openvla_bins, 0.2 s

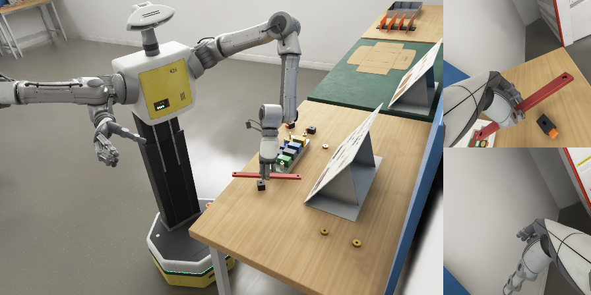R -264 -2 928, 87 43 -24, -43 41 -80, 104, tips 9 -10 133, 25 112 135, 7 113 135, -11 113 131. L 172 103 1269, 10 82 57, 16 -58 80, 14, tips 16 -35 134, 25 -65 135, 7 -65 135, -11 -45 62. Base. Camera 935, -11 -81 -57

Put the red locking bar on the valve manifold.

128 128 128 128 128 128 255 128 128 128 128 128 128 128 128 128 128 128 128 140 113 138 126 110 115 0 128 129 128 128 128 128 128 127 129 128 127 128 128 128 128
